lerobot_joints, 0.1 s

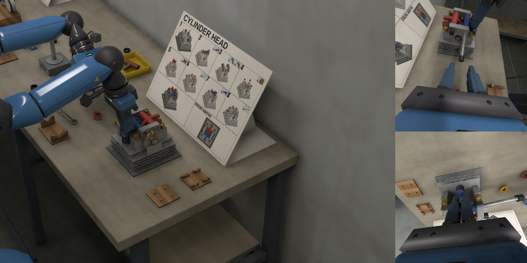R joints -13 10 94 0 -94 2, 520 -115 977, 16 3 -99, -20 98 0, 10. L joints 3 6 86 49 -85 97, 507 67 982, 15 -75 -64, -98 -20 0, 31. Torso joints 845. Base. Camera 112 -1504 2076, 32 72 -61, 92 -40 1
{"right_j1.pos": -13.1, "right_j2.pos": 9.7, "right_j3.pos": 94.1, "right_j4.pos": -0.5, "right_j5.pos": -94.4, "right_j6.pos": 1.8, "right_grip.pos": 10, "left_j1.pos": 2.7, "left_j2.pos": 6.0, "left_j3.pos": 85.9, "left_j4.pos": 49.4, "left_j5.pos": -84.5, "left_j6.pos": 97.2, "left_grip.pos": 33, "t1.pos": 845.0, "forward.pos": 0.0, "left.pos": 0.0, "turn_left.pos": 0.0}

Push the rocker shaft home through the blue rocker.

{"right_j1.pos": -12.9, "right_j2.pos": 10.0, "right_j3.pos": 93.7, "right_j4.pos": -0.1, "right_j5.pos": -94.8, "right_j6.pos": 1.1, "right_grip.pos": 0, "left_j1.pos": 1.6, "left_j2.pos": 6.7, "left_j3.pos": 83.9, "left_j4.pos": 49.5, "left_j5.pos": -83.1, "left_j6.pos": 96.6, "left_grip.pos": 29, "t1.pos": 845.0, "forward.pos": 0.1, "left.pos": 0.0, "turn_left.pos": 0.0}
